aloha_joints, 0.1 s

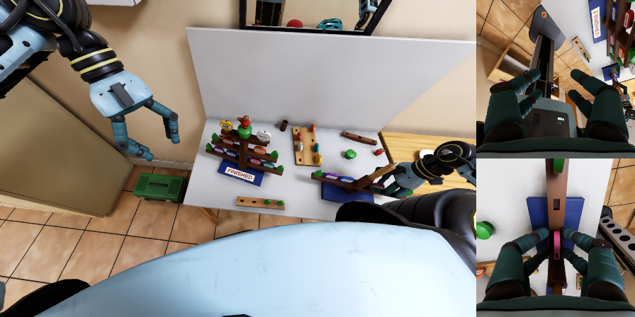R joints 95 128 -117 105 -88 69 3, 190 -561 108, 6 16 -99, -89 46 2, 19, tips 19 -17 131, 19 18 131, -19 18 131, -19 -18 131. L joints 92 42 -70 108 -56 105 15, 343 97 390, -37 -20 -91, 48 -88 0, 43, tips 19 29 131, 19 -30 131, -19 -30 131, -19 29 131. Torso joints 778. Base. Head -14 60. Camera 117 -18 661, 48 -12 -87, -24 -97 0
[1.607, 0.724, -1.223, 1.889, -0.973, 1.827, 0.264, 0.38, 0.019, 0.029, 0.131, 0.019, -0.030, 0.131, -0.019, -0.030, 0.131, -0.019, 0.029, 0.131, 1.651, 2.233, -2.036, 1.824, -1.543, 1.203, 0.049, 0.17, 0.019, -0.017, 0.131, 0.019, 0.018, 0.131, -0.019, 0.018, 0.131, -0.019, -0.018, 0.131, 0.778, 0.000, 0.000, 0.000, -0.243, 1.049]

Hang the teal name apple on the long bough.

[1.607, 0.724, -1.223, 1.889, -0.973, 1.827, 0.264, 0.38, 0.019, 0.029, 0.131, 0.019, -0.030, 0.131, -0.019, -0.029, 0.131, -0.019, 0.029, 0.131, 1.644, 2.240, -2.012, 1.836, -1.539, 1.220, 0.053, 0.17, 0.019, -0.017, 0.131, 0.019, 0.018, 0.131, -0.019, 0.017, 0.131, -0.019, -0.018, 0.131, 0.778, 0.000, 0.000, 0.000, -0.243, 1.048]
